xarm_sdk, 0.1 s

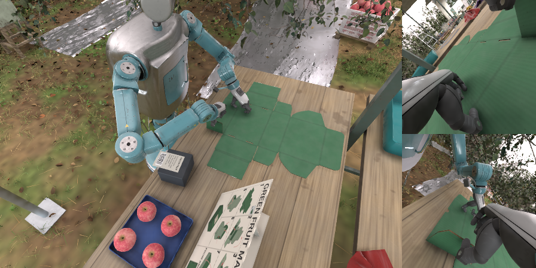R 433 -103 80, 3 16 -99, 17 97 17, 23, tips 16 22 104, 16 78 108, 6 43 74. L 485 69 -1, 2 5 -100, -96 26 -1, 30, tips 15 -16 107, 16 -79 108, 6 -44 74. Base. Camera 698 -721 810, -32 54 -78, 89 44 -6
right.set_servo_cartesian([433.5, -103.1, 79.7, 170.3, 0.3, 169.7])
right.set_gripper_position(206)
right.move_thumb(16.2, 22.4, 104.1)
right.move_index(16.0, 78.1, 107.7)
right.move_middle(6.1, 43.1, 74.5)
left.set_servo_cartesian([485.1, 69.0, -0.6, -179.3, 2.9, -105.3])
left.set_gripper_position(268)
left.move_thumb(15.1, -16.0, 106.9)
left.move_index(15.8, -78.6, 107.6)
left.move_middle(6.1, -43.8, 74.0)
base.move(0.0, 0.0, 0.0)

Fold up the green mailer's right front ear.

right.set_servo_cartesian([435.7, -66.4, 64.7, 170.0, -0.1, 169.8])
right.set_gripper_position(238)
right.move_thumb(15.2, 19.0, 105.8)
right.move_index(16.1, 78.5, 107.3)
right.move_middle(6.1, 43.2, 74.8)
left.set_servo_cartesian([483.3, 68.6, -11.9, -180.1, 2.9, -105.2])
left.set_gripper_position(301)
left.move_thumb(20.8, -12.8, 107.0)
left.move_index(14.9, -81.0, 109.4)
left.move_middle(6.1, -43.8, 74.1)
base.move(0.0, 0.1, 0.0)
